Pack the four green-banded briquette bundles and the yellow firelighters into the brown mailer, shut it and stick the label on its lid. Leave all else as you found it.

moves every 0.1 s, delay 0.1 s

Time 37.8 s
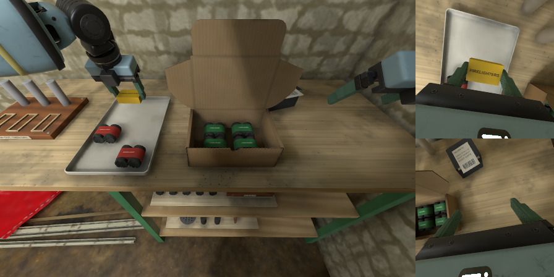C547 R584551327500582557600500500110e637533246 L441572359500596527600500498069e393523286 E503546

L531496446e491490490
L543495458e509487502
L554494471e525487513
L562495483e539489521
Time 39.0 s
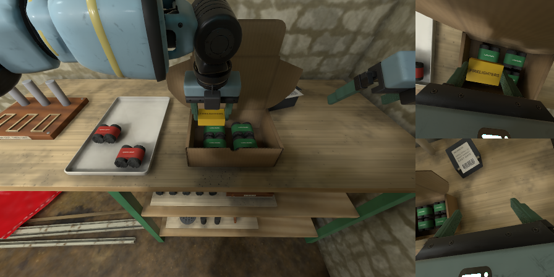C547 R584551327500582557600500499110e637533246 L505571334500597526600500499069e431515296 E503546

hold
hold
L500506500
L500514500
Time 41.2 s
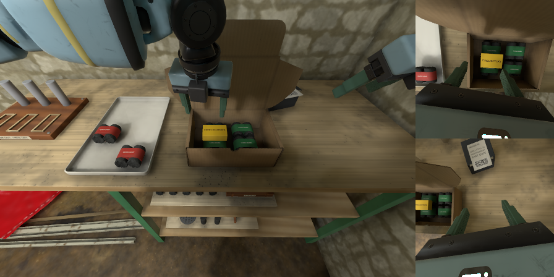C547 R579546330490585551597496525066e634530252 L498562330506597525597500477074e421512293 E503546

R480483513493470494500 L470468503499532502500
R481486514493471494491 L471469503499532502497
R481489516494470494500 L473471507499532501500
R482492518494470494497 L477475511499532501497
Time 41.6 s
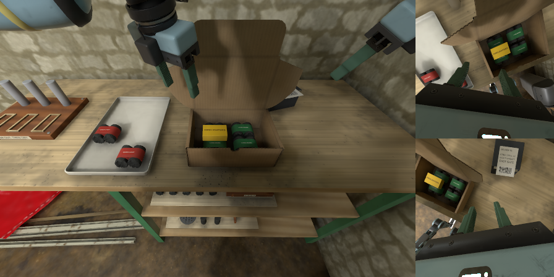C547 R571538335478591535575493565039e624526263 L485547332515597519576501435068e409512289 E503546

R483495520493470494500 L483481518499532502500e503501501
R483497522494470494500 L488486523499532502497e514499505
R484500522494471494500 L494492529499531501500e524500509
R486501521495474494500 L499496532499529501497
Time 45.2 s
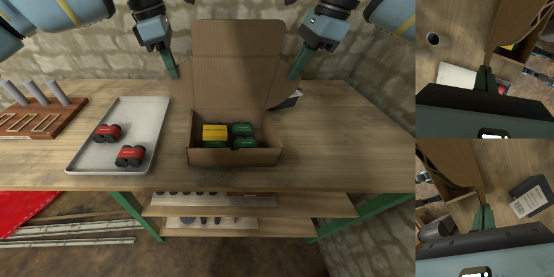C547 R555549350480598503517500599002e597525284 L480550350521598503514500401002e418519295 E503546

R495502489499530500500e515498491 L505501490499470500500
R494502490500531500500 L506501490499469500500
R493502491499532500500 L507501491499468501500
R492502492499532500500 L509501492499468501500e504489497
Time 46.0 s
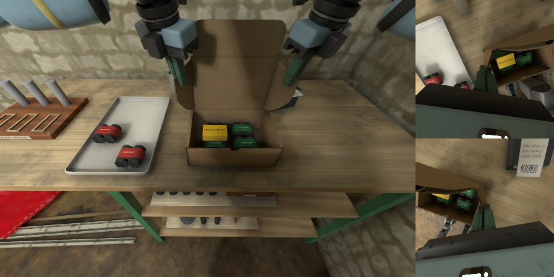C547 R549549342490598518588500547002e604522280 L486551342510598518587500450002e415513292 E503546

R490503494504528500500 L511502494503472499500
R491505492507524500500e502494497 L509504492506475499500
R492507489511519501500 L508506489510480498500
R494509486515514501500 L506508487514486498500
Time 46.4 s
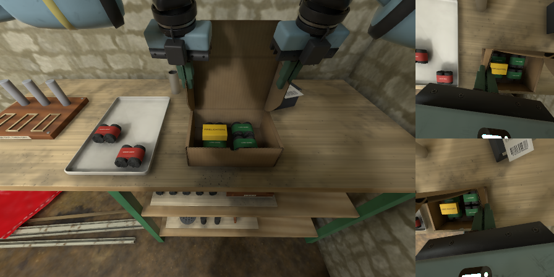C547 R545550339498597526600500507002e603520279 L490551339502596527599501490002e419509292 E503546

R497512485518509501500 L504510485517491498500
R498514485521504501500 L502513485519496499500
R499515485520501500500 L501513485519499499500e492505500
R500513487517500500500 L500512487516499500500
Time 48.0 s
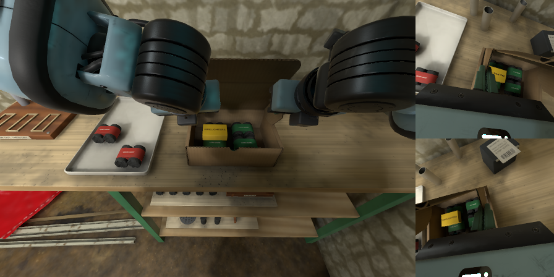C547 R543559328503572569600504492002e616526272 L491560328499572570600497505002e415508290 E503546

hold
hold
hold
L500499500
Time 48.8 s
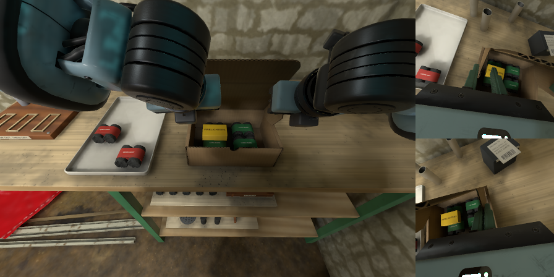C547 R543559328502572570600503493002e616526272 L491555325500572570600497503027e415507289 E503546

L494454479503521510500e479497491
L492457489504530514503e473504491
R499501500 L493460495504534517500e473504490
L498464496504534517500e481508495
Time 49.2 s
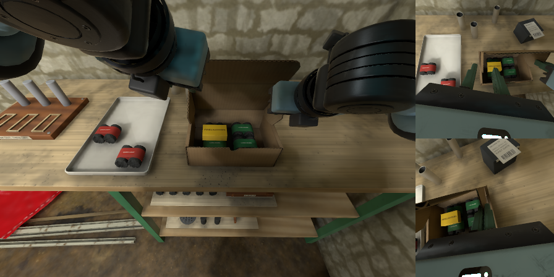C547 R543559328502572570600503493002e616526272 L489536317514570570594513469034e406506285 E503546

L507470497504534517500e491508500
L517479500504535517500e501504503
L529487502505535517500e511500506
L537495504505535516503
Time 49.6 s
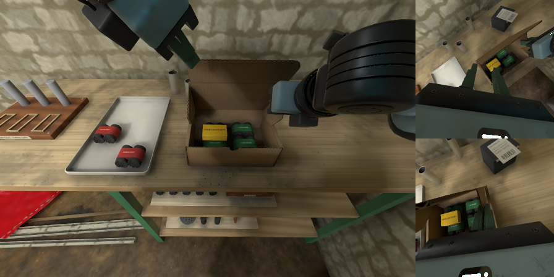C547 R543559328503572570600503493002e616526272 L494524316531571563560536429034e402508285 E503546

L541500506504534516500
L541502506504533515500
L533502504504526512500
L522501503503517508500
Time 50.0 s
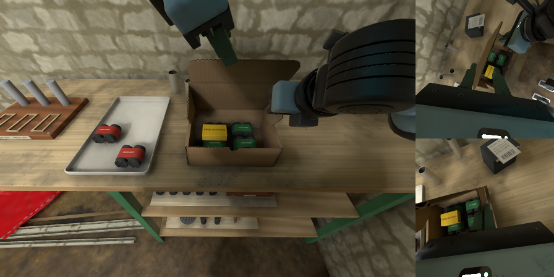C547 R543559328503572570600503493002e616526272 L511524318542577548510549413037e413509290 E503546

L511501501501509504500
hold
hold
hold
hold
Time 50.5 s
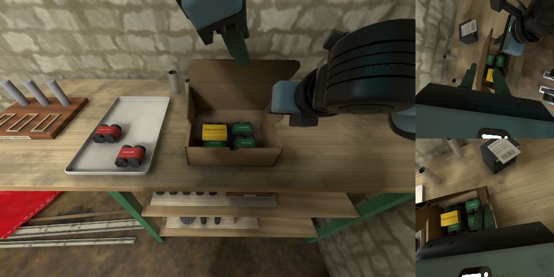C547 R543559328503572570600503493002e616526272 L515524318544578544498550414037e419509291 E503546

hold
L499501501
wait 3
L500505503500500500497
L499510505500500500487
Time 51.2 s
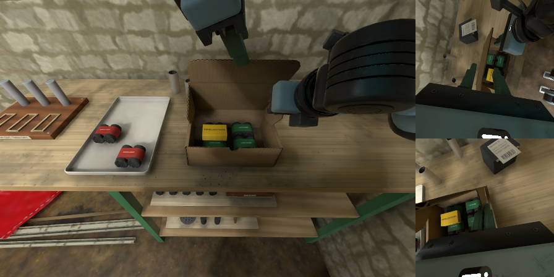C547 R543559328503572570600503493002e616526272 L515525319544578545498550414037e419509291 E503546

L499517509e496507502
L499521512499500500494
L499519511
L500512507
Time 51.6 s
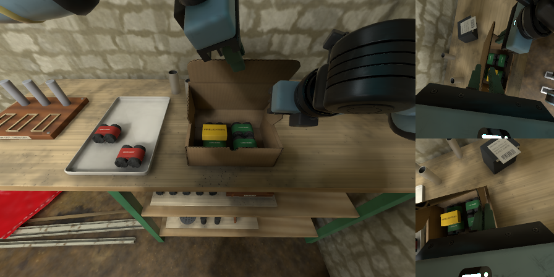C547 R543559328503572570600503493002e616526272 L515531322543579544498550413018e417513293 E503546

L500506503
R500501500500500500518 L500503502500499500482
hold
L500501500
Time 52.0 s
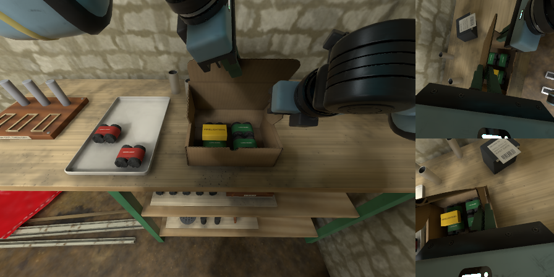C547 R543559328503572570600503493010e616526272 L515535324543579544498550413004e417515293 E503546

hold
R500498499
R500493495
R500485489500500500505e503489495
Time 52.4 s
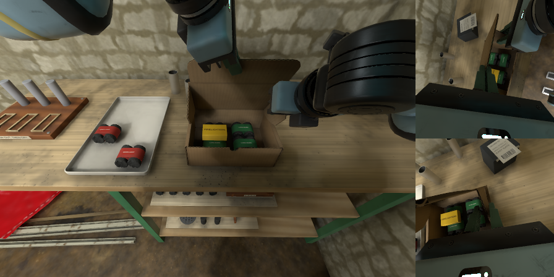C547 R543559328503572569600503493020e616526272 L515535324543578545498550414002e417515293 E503546

R504474480499498501500e508483487 L500501499500500500500
R511466476498495501504 L500502499502500500500
R529472486494487501500 L500502498506500500500
R544483503490479502517 L500503497509500500500
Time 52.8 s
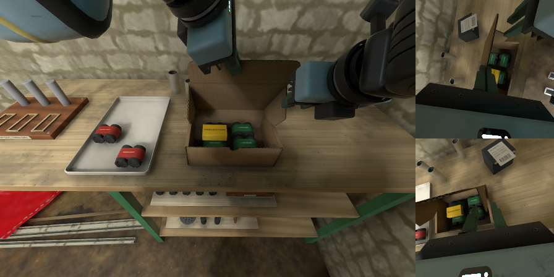C547 R546547319498573568600504499029e620521266 L515535324544577547498553415002e417515293 E503546

R543492521489474503500 L501504497514500500500
R530495534489473504527 L500504496518500500500
R514498543490475503500 L499505497519500500500
R503501548492477502500 L499506497520500500500e497500499
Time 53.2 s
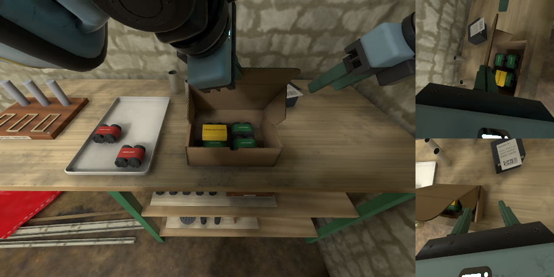C547 R562543332469583547591513538070e630528257 L515537322544562565498573432002e414515293 E503546

R496503546493480502523 L500506497520500500500e499500500
R494503540493483502500 L500506498518500499500e501502501
R493503536493485501500 L500505499517500499500
R487504532493486501509 L500506499519500500500
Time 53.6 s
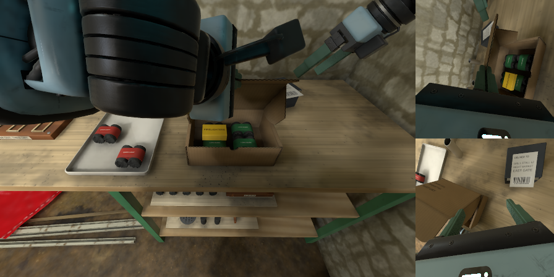C547 R561544348456585529579521558093e621529268 L514539321544545578499587451002e414515293 E503546

R468507526491488501500 L500508500523500500500
R451510518490491501500e444494533 L500510500527500499500
R441511508490496500500e448496526 L500511501529500499500
R440510500490500500500e455498518 L500511502530500499500
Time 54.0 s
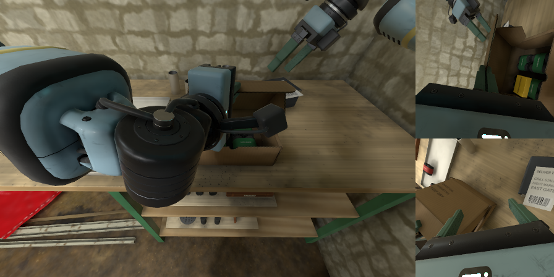C547 R546548358451587509568532566102e599527283 L515543321544513589500599485002e417520295 E503546

R441511497491501500500e456499515 L500511503530499500500e517518508
R448509497492500500500 L500510504529499500500e516516507
R462506498494500500500 L500509504525500499500e514515506
R477504499496500500500 L500507504520500499500
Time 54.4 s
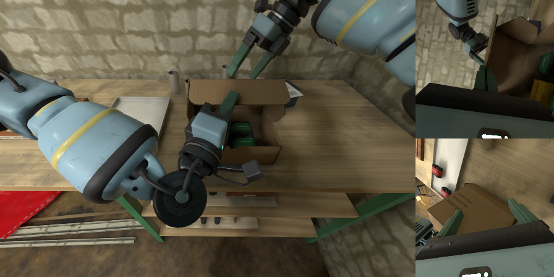C547 R522552357451587497568540562102e580527290 L515548322544475586500596528002e423528298 E503546

R491503499 L501505503515500500500e504518503
R498499500 L500502503510499500500e499520502
hold
hold
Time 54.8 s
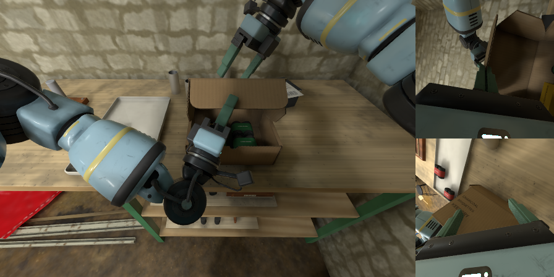C547 R518552356451587495568542560102e574526291 L515549323545458579501589547002e425534299 E503546

L500500500501500499500
L500500500
hold
R499501498499500500500
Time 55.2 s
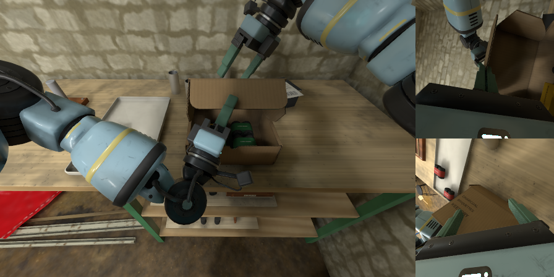C547 R518552356451587495568542560102e574526291 L515549323544458579501588547002e425535300 E503546

R494504494496500500500
R490507490493500500500
R487509487490500500500
R487508486490499500500 L500499500500500499514
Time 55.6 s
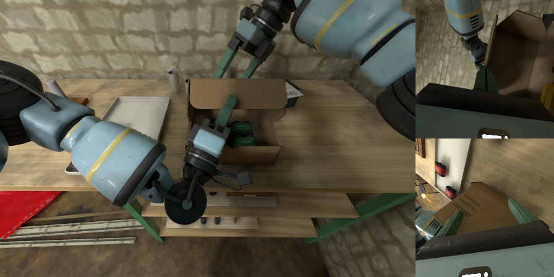C547 R515554353451586489568546557102e573527292 L515549323544458579501588547002e425535300 E503546

R490506490493499500500
R495504494496500500500 L500501501500500499515
R498503497498500500500 L500505502497499500500
R500502499 L500508503493498500504
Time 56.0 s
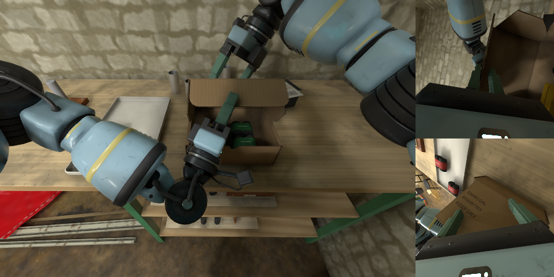C547 R511557350451585480568551553102e569529292 L515549323544458579501589546018e425535300 E503546

R500503500 L500507502490497499500
R500504500 L500507500486497499506
R500507500 L500509498482497499500e501502500
R500509501 L500511496479497499504e503501500
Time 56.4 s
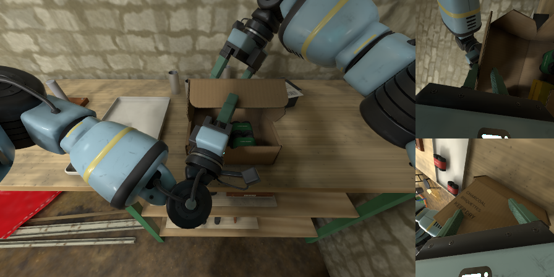C547 R511558349451585480567551553102e569530293 L515552323540472587501595530029e425538300 E503546

R500511501 L500513495477496500500e502502501
R500513500 L500515494476496500500e503505501
R500512500 L501515494476495500500
R500513501 L501516494476495501500
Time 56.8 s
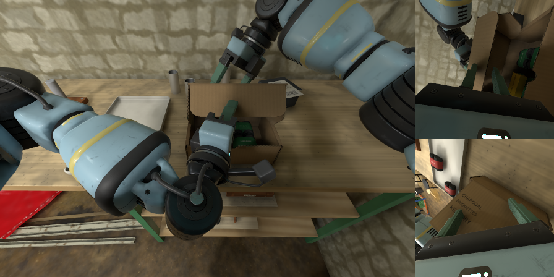C547 R511563349451585480567551553102e571532293 L515556321534502594501600498034e426538300 E503546

R500513501 L501516495475495501500
R501512501 L500517495475495501500
R501511500 L500520494476496502500e505507500
R500510500 L500522493477496502500e506507500
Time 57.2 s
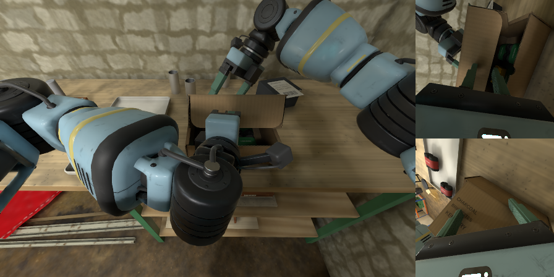C547 R511568350451585480568551553102e572536293 L515563317527535590500593463034e429542301 E503546

R499509500 L500518494478496502500
R500511500 L500515496479497503500
R500513500 L500514497480498503500
R499514500 L500515497482498502503e501498500
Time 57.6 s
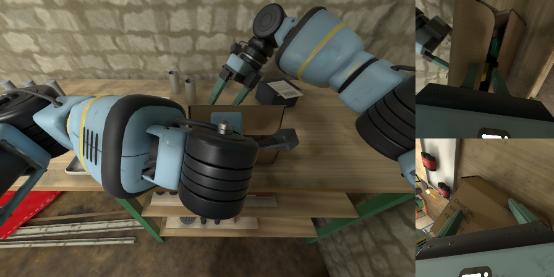C547 R512571350451585480567551553102e573538293 L515570314520562576499577437033e431545301 E503546

R499515500 L501515497484499501503e498493500
R499515499 L500515497487499500500e496499500
R499514499 L500514498490500500500
R499513499 L500512500494500500500
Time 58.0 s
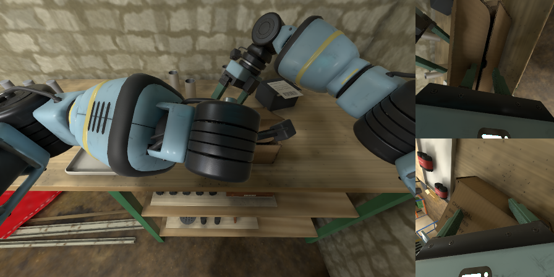C547 R512575350451585481567551554102e574540293 L515576312518577561499562421036e431545301 E503546

R499511499 L500508501497500500500
R500510499 L500506502498500500500
hold
hold
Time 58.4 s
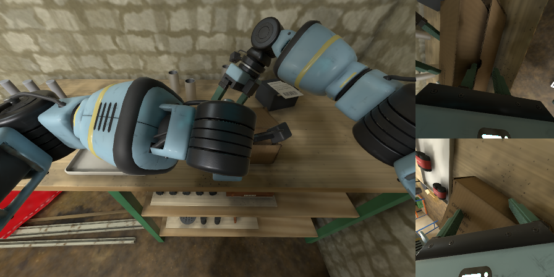C547 R512577350450585481567552554103e574541293 L515580311518581556499557418036e431547301 E503546

hold
R500509502499501499500 L500494496
R500512503 L501486491500500500483e506488500
R501512503 L504471490e507467500
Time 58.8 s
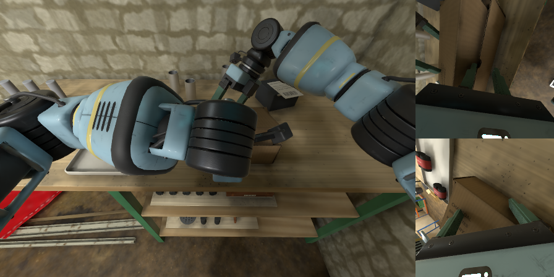C547 R512578350450584479566553553103e573542293 L515577309518581556499557418028e432546301 E503546

R500509503501501498500 L506460493501500500473e506456499
R500506502 L508457505e507461497
L508464521
R500504501 L505483537
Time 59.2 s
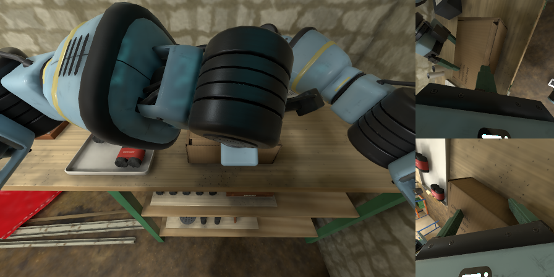C547 R511580351450584480567552552102e573543293 L517562310518580557499558418000e434532300 E503546

R501502502 L502502544
R502495502 L500517530
R505483503501500499495e500486499 L500526510
R513465504503499498500 L500529498
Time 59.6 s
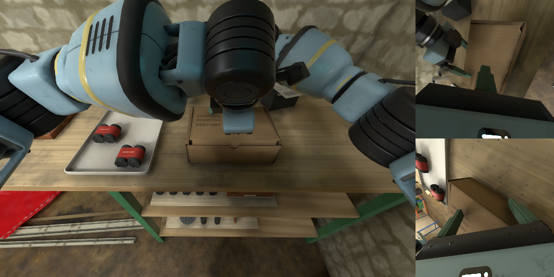C547 R512578351451585480567552552102e573542293 L519564323518581556499557418000e433532300 E503546

R522455504507496497485 L500528495
R535461503514491494500 L501523497
R546473501520486491484 L501516499
R551482499523484489500e548484485 L501510500
